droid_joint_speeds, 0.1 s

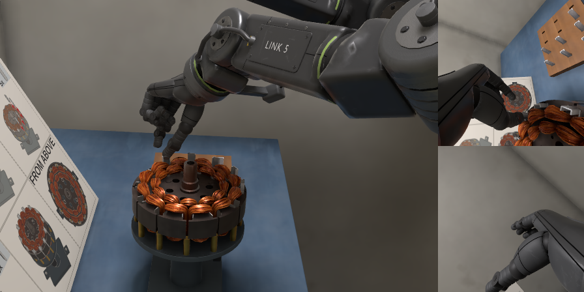R joints 5 0 -7 103 44 -14 50, 586 -84 390, 58 81 12, 81 -59 5, 81, tips 13 -10 103, 18 89 104, 3 90 105, -11 90 102, -24 88 86. L joints 34 49 -71 110 22 -43 7, 467 145 175, 32 21 -92, -54 84 0, 12, tips 10 -22 104, 13 -56 106, 5 -36 62, -8 -34 55, -18 -33 50. Torso joints 915. Base. Camera 364 899 572, 3 -89 -46, -100 -7 6

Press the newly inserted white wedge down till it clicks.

[-0.01, 0.00, 0.00, 0.01, 0.00, -0.01, 0.00, 0.00, 0.000, 0.000, 0.000, 0.000, 0.000, 0.000, 0.000, 0.000, 0.000, 0.000, 0.000, 0.000, 0.000, 0.000, 0.000, 0.09, 0.08, 0.01, 0.18, 0.10, -0.13, 0.01, 0.88, 0.011, 0.000, -0.003, 0.000, 0.000, 0.000, 0.000, 0.000, 0.000, 0.000, 0.000, 0.000, 0.000, 0.000, 0.000, -0.001, 0.000, 0.000, 0.00]
